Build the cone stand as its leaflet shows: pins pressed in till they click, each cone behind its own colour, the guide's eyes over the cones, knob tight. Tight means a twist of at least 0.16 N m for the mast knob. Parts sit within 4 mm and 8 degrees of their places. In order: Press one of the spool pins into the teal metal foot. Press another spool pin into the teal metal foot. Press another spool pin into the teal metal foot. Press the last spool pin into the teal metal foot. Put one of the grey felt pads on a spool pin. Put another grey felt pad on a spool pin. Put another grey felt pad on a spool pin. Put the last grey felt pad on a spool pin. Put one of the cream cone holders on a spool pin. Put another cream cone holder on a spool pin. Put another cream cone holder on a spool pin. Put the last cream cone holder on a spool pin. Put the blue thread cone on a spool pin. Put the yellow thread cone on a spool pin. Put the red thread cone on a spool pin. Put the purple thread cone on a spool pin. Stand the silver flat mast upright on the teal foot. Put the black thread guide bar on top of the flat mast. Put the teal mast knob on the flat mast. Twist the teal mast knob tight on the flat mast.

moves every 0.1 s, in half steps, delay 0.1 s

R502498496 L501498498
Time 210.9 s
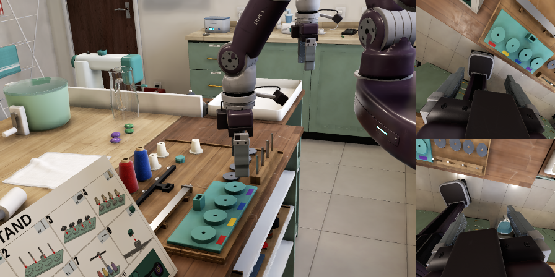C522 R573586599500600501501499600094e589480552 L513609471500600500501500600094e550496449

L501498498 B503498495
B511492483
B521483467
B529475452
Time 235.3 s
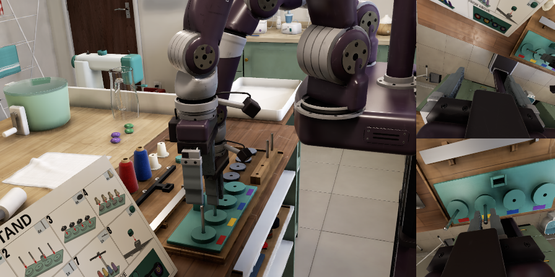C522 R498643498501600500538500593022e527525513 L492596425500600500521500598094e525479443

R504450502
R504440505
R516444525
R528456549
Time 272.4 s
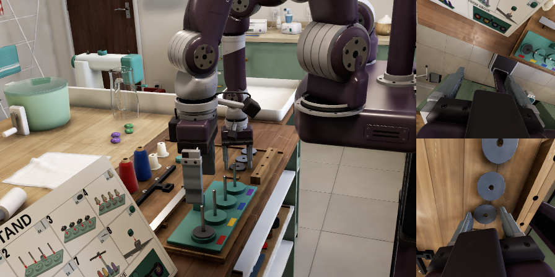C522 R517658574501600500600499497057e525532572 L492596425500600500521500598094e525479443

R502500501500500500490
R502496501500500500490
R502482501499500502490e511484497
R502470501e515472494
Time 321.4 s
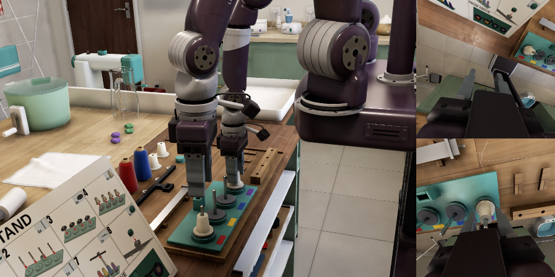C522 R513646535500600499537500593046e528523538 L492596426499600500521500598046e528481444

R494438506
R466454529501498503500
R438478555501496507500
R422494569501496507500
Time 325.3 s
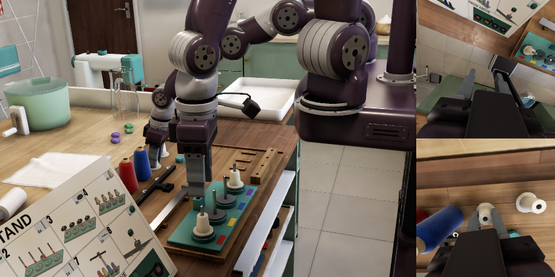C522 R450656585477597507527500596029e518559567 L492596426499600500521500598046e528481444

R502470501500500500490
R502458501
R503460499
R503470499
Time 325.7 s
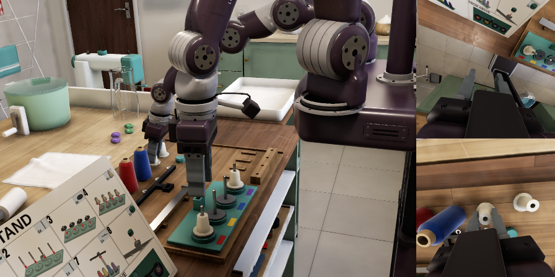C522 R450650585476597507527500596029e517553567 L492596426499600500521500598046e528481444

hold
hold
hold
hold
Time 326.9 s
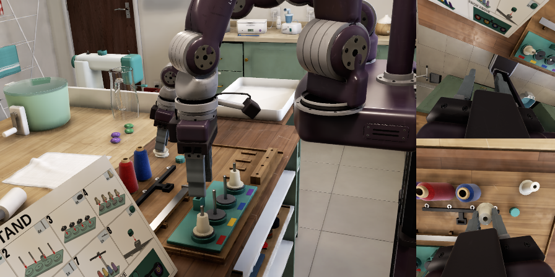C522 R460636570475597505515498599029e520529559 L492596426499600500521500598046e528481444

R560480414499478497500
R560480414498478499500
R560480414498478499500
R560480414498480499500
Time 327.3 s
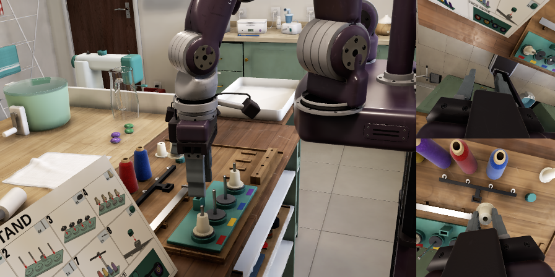C522 R473632551475597502498498600029e525518549 L492596426499600500521500598046e528481444

R560480414498480499500
R561482413498478499500
R559482412498478499500
R558484413498478499500
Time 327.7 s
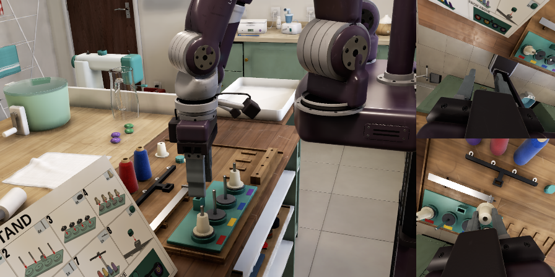C522 R486628533475597497482498598029e531511539 L492596426499600500521500598046e528481444

R555490420498480499500
R547498434498486499500
R531510460498492499500
R516520484498496499500
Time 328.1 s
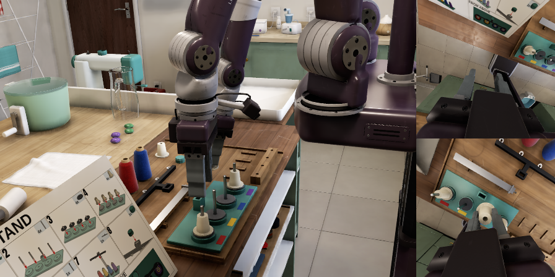C522 R497626516476597493469499595029e538507530 L492596426499600500521500598046e528481444

R506518494
R501510498
hold
hold
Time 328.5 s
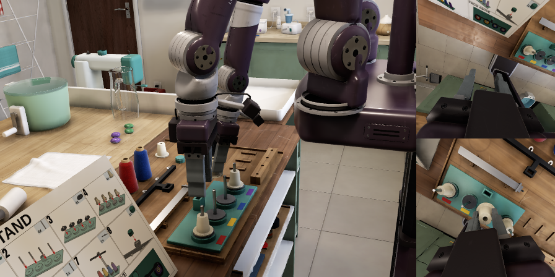C522 R499629514477597492467500594029e537510528 L492596426499600500521500598046e528481444

R504498502
hold
hold
hold
hold
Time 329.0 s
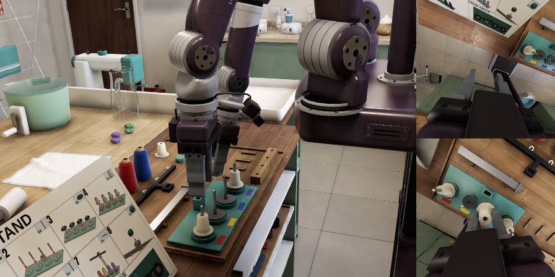C522 R499629514477597492467500595029e537510528 L492596426499600500521500598046e528481444

hold
R515500506
R527500510
R530500512500500500500
R530502512501500498500e529506509 Le493498496
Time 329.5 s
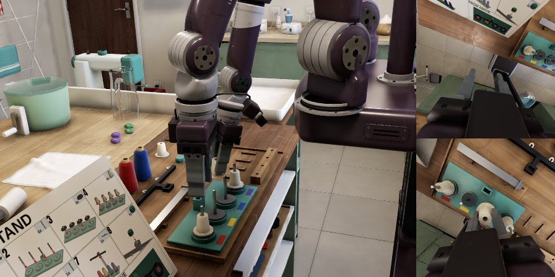C522 R501630515477597492467500594029e539510529 L492596426499600500521500598046e528481444

R522502510
R513500505
R505502503
R502506501
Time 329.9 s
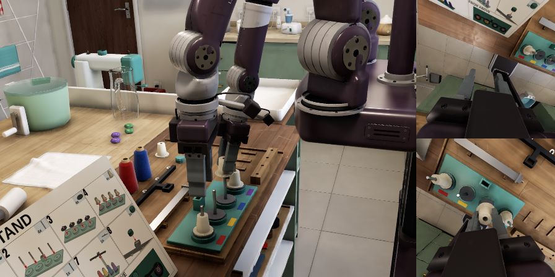C522 R506630517477597492467500594029e542510530 L492596426499600500521500598046e527480444

R504508502
R504510502
R502518501e508524502 Le499500502
R502528501e508534502 Le498500499
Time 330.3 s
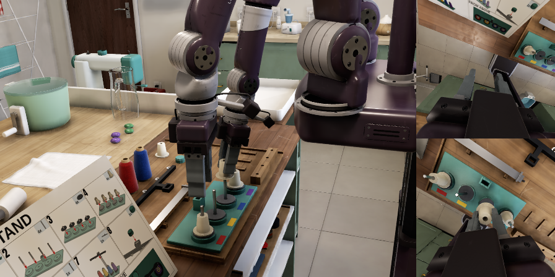C522 R506632517478597492467500594029e542512530 L492596426499600500521500598046e527480444

R502540501e504544500 Le496500498
R504550502e502550501 Le495498497
R503548504e502548501 Le495498497
R504540502
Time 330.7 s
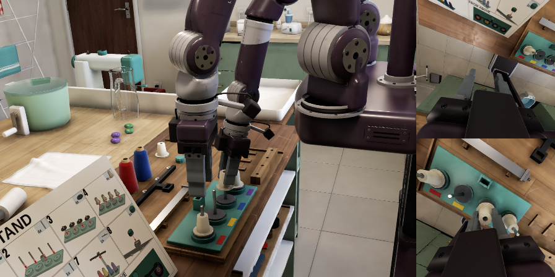C522 R506641517478597492467500594029e543522530 L492596426499600500521500598046e526480444

R504530502
R504520502
R504508502
hold
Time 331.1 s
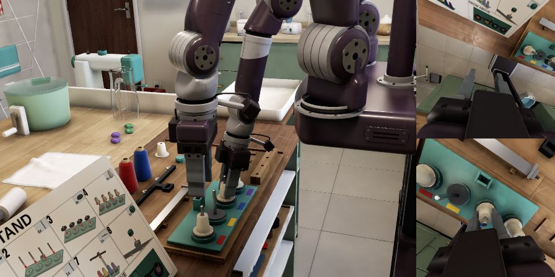C522 R506649517477597492467500594029e542529530 L492596426499600500521500598046e526480444

hold
R504500502500500500517e516508504 Le498500499
hold
R502498501
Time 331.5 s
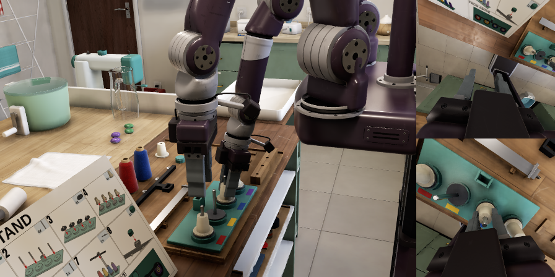C522 R506649517477597492467500594040e544530531 L492596426499600500521500598046e526480444

hold
R502496501
R500480500
R500458500
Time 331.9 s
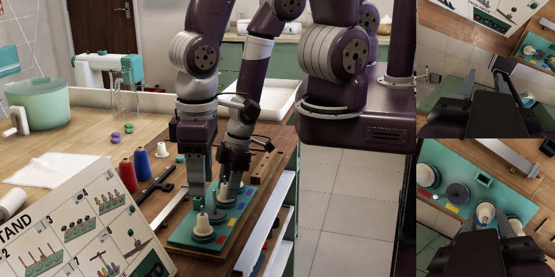C522 R506649517477597492467500594046e544529531 L492596426499600500521500598046e526480444

R502440501
R500432504 L504498502
R488426526501506498500
R476430548503512499500
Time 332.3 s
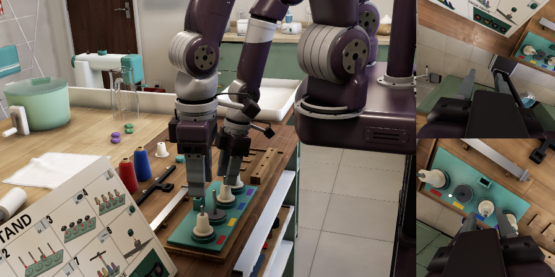C522 R506637517477597492467500594046e547519532 L492596426499600500521500598046e526480444

R463454573503516499500
R450478591503522499500
R447494601502524501500
R448500604504524502500
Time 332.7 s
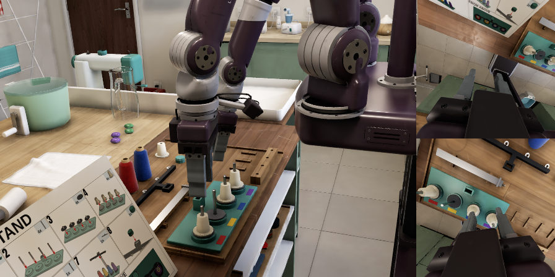C522 R498627531477597496479499598046e547512540 L492596426499600500521500598046e526480444

R448500604504524500500
R449498602503524499500
R450498600502524501500
R450498600502524501500
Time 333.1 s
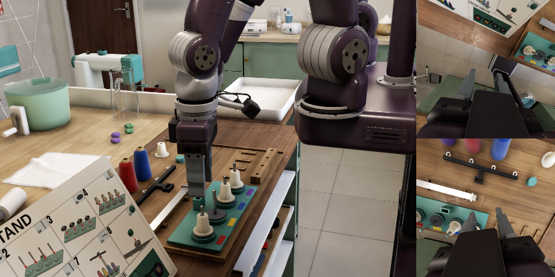C522 R486627553477597501496498600046e540516550 L492597426499600500521500598046e526480443

R451498603502524501500
R452500601502524501500
R450500600501524503500
R450498600501524503500
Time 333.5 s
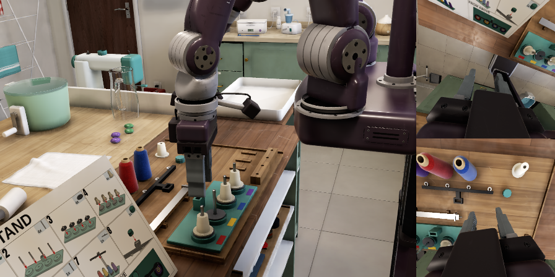C522 R474627574478597505514499599046e534522561 L492596426499600500521500598046e526480443

R451500599502524501500
R450504600501524503500
R452516597501524503500
R457532588501520503500
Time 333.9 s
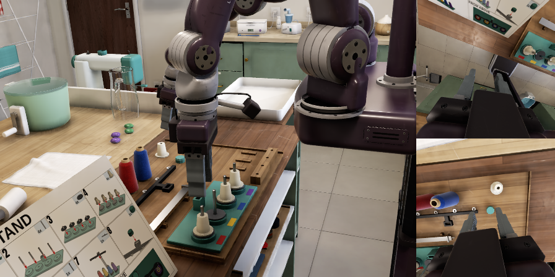C522 R462627596478597508531499595046e528532572 L492596426499600500521500598046e526480443

R473554558501514503500
R489568528
R499558511
R503538504
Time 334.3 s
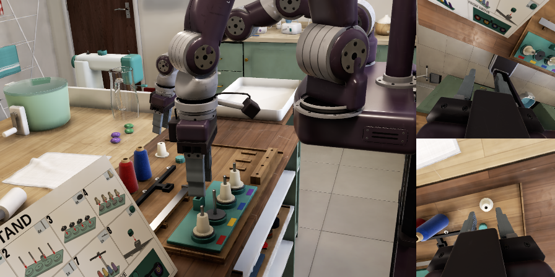C522 R455638609479597509541500591046e523551578 L492596426499600500521500598046e526480443

R503520499
R503510499e504518497
R500504500
hold
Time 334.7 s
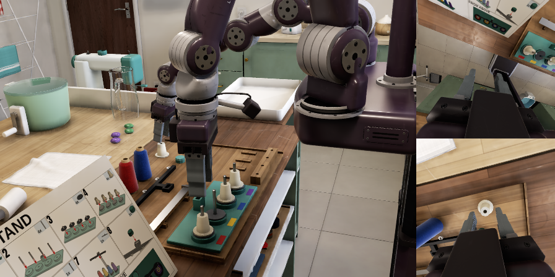C522 R455644609479597510541500591046e524556578 L492596426499600500521500598046e526480444

hold
R504498500500502500500
hold
hold
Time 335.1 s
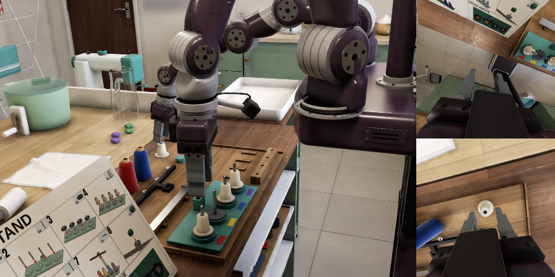C522 R455644609479597510542500591046e524557578 L492596426499600500521500598046e526480444

hold
R501512498
R502528496
R504538497501500503500e497526501 Le496500498
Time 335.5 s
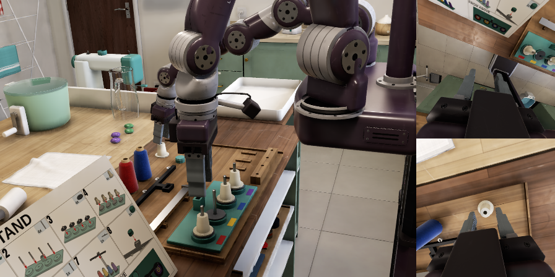C522 R455647609479597510542500591046e524558578 L492596426499600500521500598046e526480444

R503540499e497530501 Le495500497
R503532499
R503522499
R503510499
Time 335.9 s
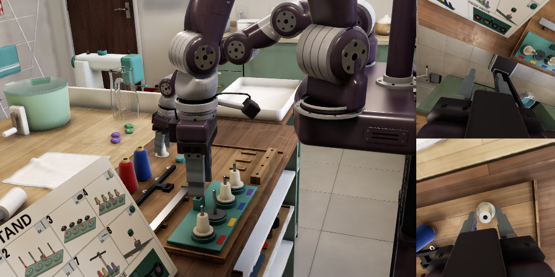C522 R455654609478597510542500591046e523565578 L492596426499600500521500598046e526480443

hold
hold
R502498501500500500460
R503498499500500500460
R503498499500500500460
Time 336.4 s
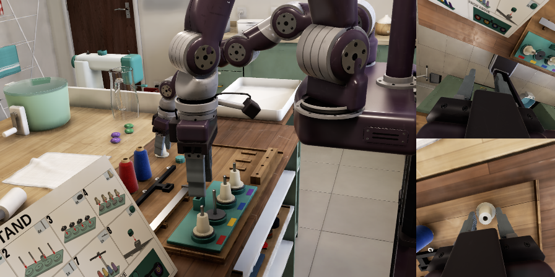C522 R455656608478597510542500591044e524567578 L492596426499600500521500598046e526480443

R502498501500500500490
R502494501500500500490
R502478501500500500490
R503464499
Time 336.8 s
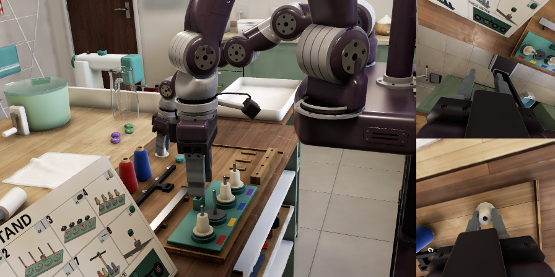C522 R455655609478597511542500591028e523567578 L492596426499600500521500598046e526480443

R503458499
R503462499
R504478500
R504492500
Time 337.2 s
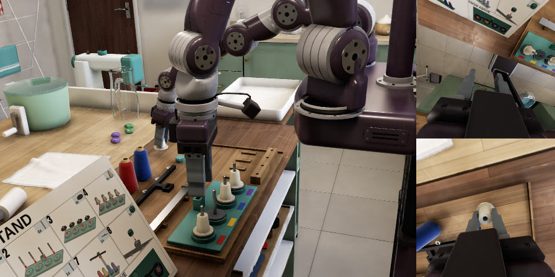C522 R455647609478597511542500591028e523558578 L492596426499600500521500598046e526480443

hold
hold
R508494481500494500500
R515490460500490500500
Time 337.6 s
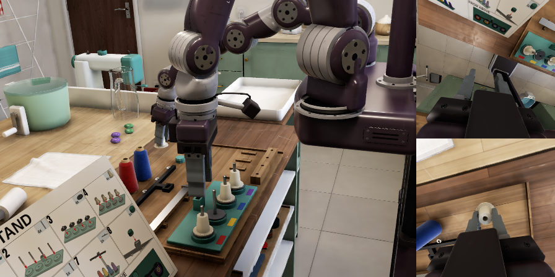C522 R455647609478597510542500591028e523557578 L492596426499600500521500598046e526480443

R521484436500486500500
R528480419500482500500
R532478408501478498500
R533478402501476498500
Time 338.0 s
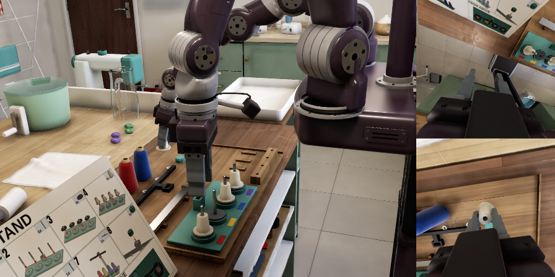C522 R459644596476597509532499595028e524546572 L492596426499600500521500598046e526480443

R533478397499476497500
R533478397499476497500
R533478397498476499500
R533478397498476499500
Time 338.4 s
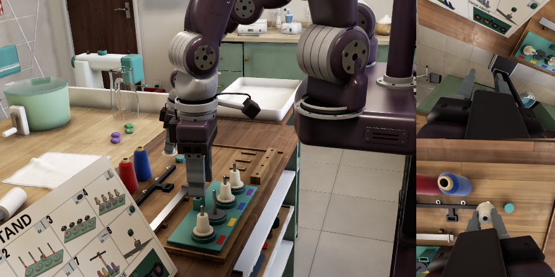C522 R466639574476597506515497599028e527534561 L492597426499600500521500598046e526480443

R534478400498478499500
R535478398498476499500
R533478397498476499500
R533478397498476499500
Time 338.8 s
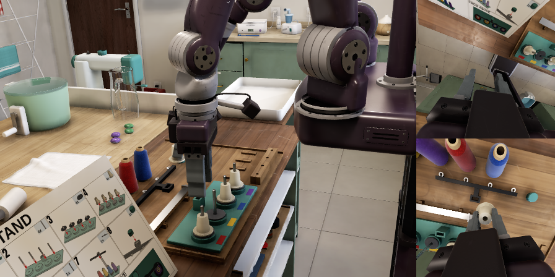C522 R473635551475597502497497600028e531525549 L492597426499600500521500598046e526480443

R535478398496476498500
R533478397496476498500
R533476397498476499500
R535476398498476499500
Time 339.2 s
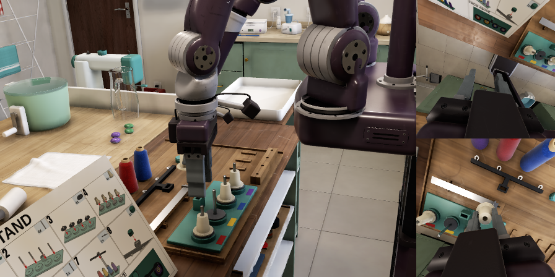C522 R481630528476597497479498598028e535519538 L492597426499600500521500598046e526480443

R536478396496476498500
R533482397496478498500
R530488407498478499500
R527496421498480499500
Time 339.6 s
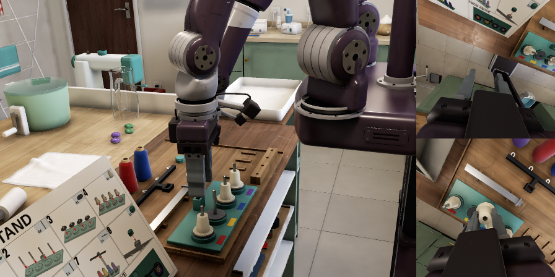C522 R488626506477597492462499593028e540515527 L492596426499600500521500598046e526480443

R517508452
R508518481497496501500
R502518496
R502510501
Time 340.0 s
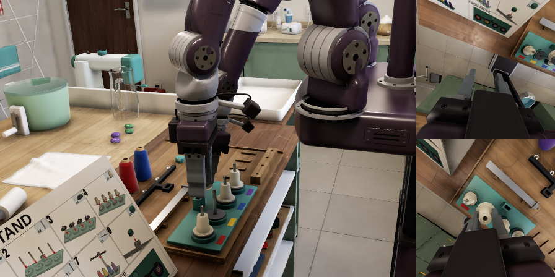C522 R492628495478597489454499589028e541517521 L492597425499600500521500598046e526480444

hold
hold
hold
hold
hold
